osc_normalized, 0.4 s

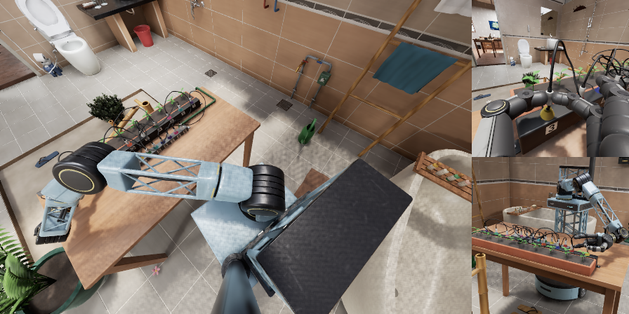R 733 619 106, 94 -33 -10, -33 -94 2, 5, tips 0 -16 158, 30 93 177, 0 12 161, -30 93 177. Base. Camera -8 163 832, 39 -30 -87, -61 -79 0

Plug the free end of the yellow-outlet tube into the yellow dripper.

[-0.001, 0.002, -0.036, 0.000, 0.000, 0.000, 1.00, 0.000, 0.000, 0.000, 0.000, 0.000, 0.000, 0.000, 0.000, 0.000, 0.000, 0.000, 0.000, 0.000, 0.000, 0.000]
